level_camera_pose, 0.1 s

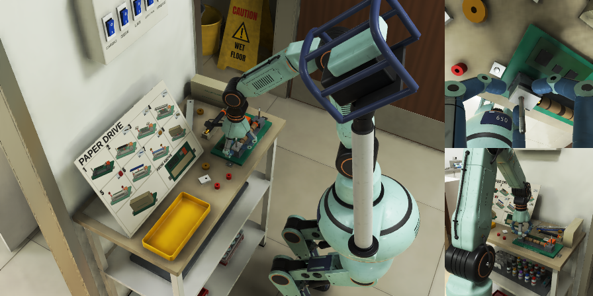R 39 1232 1170, 0 100 0, 51 0 86, 39, tips 0 -27 133, 24 14 133, -24 14 133. Base. Camera 1272, 0 72 69, 100 0 0
R510808542500600500551500586039t500500500i500500500m500500500 B500500500

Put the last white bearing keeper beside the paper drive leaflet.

R510808542500600500551500586016t500513500i489494500m510494500
